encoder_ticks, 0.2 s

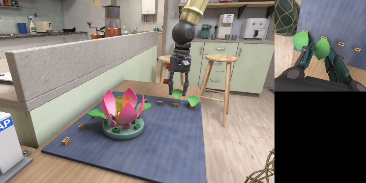R joints 150 7 8 129 -26 -24 126, 564 -190 72, 0 0 -100, 99 -15 0, 42. Torso joints 474. Base. Camera 652 509 331, 12 -92 -37, -99 -13 1
3753,2129,2141,3519,1753,1780,3487,42,474,0,0,2048

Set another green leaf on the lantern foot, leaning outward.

3782,2160,2179,3506,1716,1715,3421,41,474,0,0,2048
